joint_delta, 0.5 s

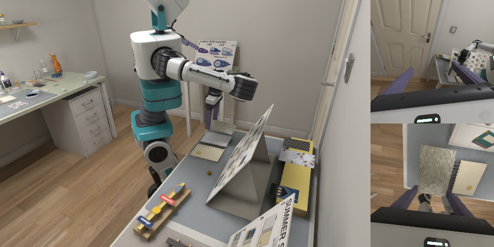R joints 75 45 -100 131 -106 78 131, 276 -126 96, -9 8 -99, -67 -74 0, 96. L joints -21 47 68 129 -55 89 -8, 314 314 416, 55 -76 -36, -66 -65 37, 128. Torso joints 388. Base. Camera -113 -1149 704, 20 85 -49, 96 -26 -6

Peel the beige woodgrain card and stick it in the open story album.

R464497476527441490538495 L500501500500500500501500 B500500500
